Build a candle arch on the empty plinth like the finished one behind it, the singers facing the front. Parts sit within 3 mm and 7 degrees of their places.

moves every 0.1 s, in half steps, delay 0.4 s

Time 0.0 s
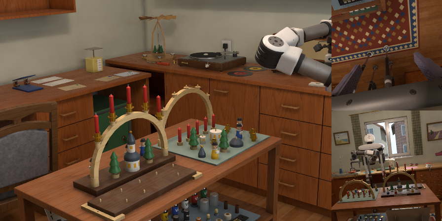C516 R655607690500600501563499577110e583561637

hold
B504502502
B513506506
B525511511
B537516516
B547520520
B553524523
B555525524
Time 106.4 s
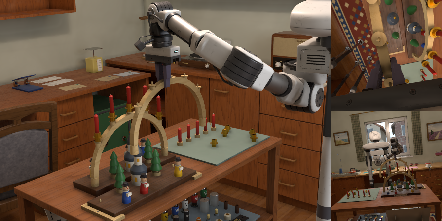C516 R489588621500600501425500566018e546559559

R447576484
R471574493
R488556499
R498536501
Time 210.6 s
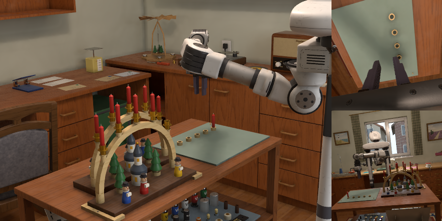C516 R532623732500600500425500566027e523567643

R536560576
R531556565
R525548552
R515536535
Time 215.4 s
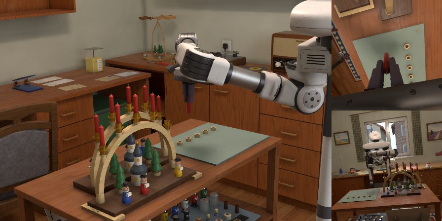C516 R515617689500600501425499566013e522564600

R457472403
R458476405
R461484412
R467492425
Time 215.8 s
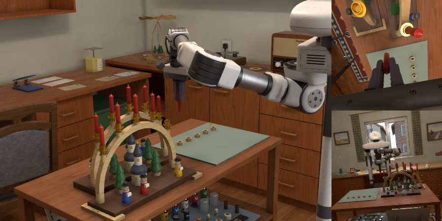C516 R506610668500600500425499566013e528563582

R478502451
R489510474
R495508489
hold
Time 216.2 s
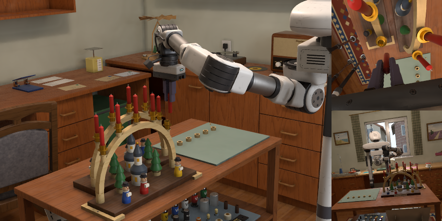C516 R497606649500600500425500566013e535565569

hold
hold
R502512504
R502524505
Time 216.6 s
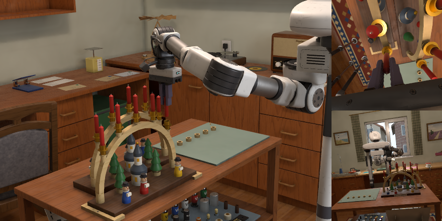C516 R496607645500600500425500566013e536566567

R502528504
R500526500
R499522498
R500518500
R500510500
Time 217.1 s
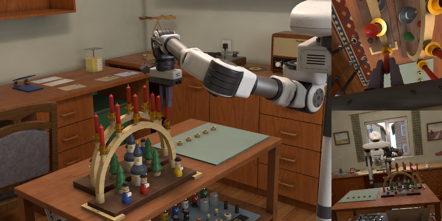C516 R496611646500600500425500566013e535567567

R500504500
hold
hold
R500500500
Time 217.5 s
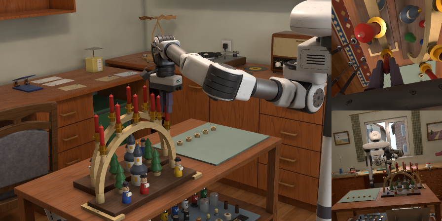C516 R496615646499600500425500566013e535569566

hold
hold
hold
R500500500500500500514
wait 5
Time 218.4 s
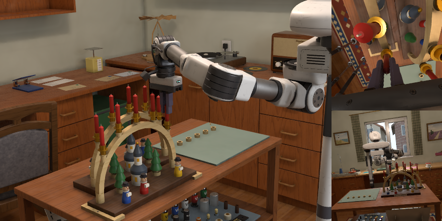C516 R496615646500600500425500566013e535569566

hold
hold
R500488500
R500472500500500500533
R502446504
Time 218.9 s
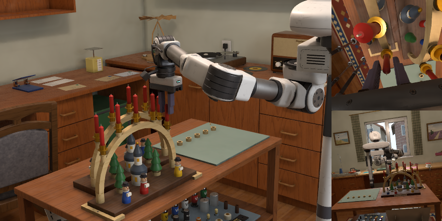C516 R496615646500600500425500566027e535569566

R507426506
R522420521
R539428538
R555450554
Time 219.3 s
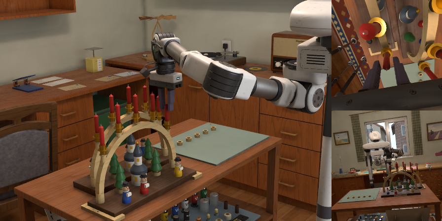C516 R496609646500600500424500566027e536566567

R568472564
R573488570
R573502570
R570516569
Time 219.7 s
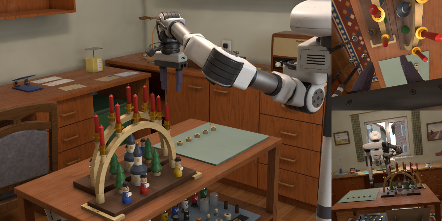C516 R504594654499600500424500565060e536557573

R567524567e477502547
R557530555e469522544
R544534544e474522536
R527530525
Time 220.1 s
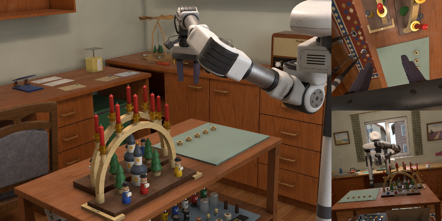C516 R520594669499600500424500565060e533553583

R514522511
R504510505
hold
hold
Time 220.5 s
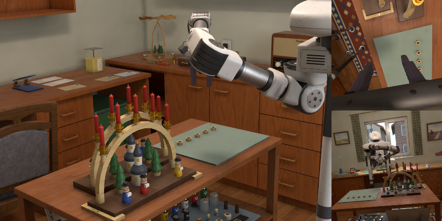C516 R529600679500600500424500566060e528556591

hold
hold
hold
hold
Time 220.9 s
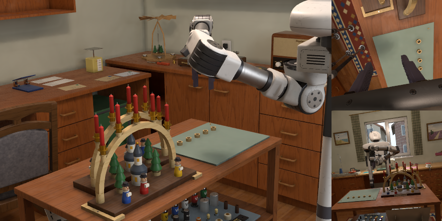C516 R530602679500600500424500565060e528556591

hold
hold
hold
hold
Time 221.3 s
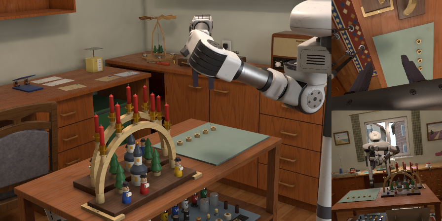C516 R530601679500600500424500566060e528556591

hold
hold
hold
hold
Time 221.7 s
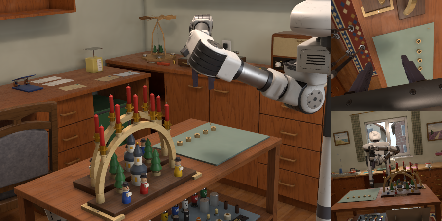C516 R530601679500600500424500566060e528556591

done
